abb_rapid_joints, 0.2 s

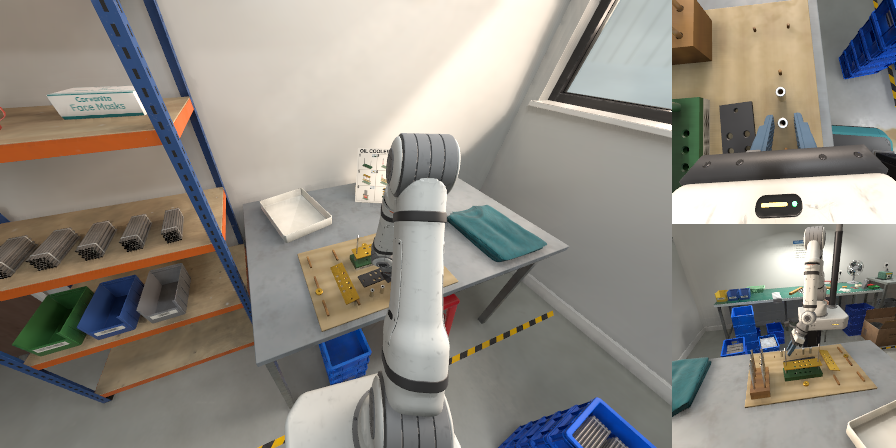R joints 16 34 131 -87 27 -31, 445 -220 860, 7 -50 -87, -99 -14 0, 28. Torso joints 518. Base. Camera 7 131 1559, 75 -17 -64, -22 -98 0
MoveAbsJ [16.4,33.6,131.3,-86.8,27.3,-31.2], vmax, fine, tool0;
g_MoveTo 27.9;
Set_torso [517.8];
Set_base [0.0,0.0,0.0];

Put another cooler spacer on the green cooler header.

MoveAbsJ [16.4,33.6,131.3,-86.7,27.3,-31.2], vmax, fine, tool0;
g_MoveTo 6.9;
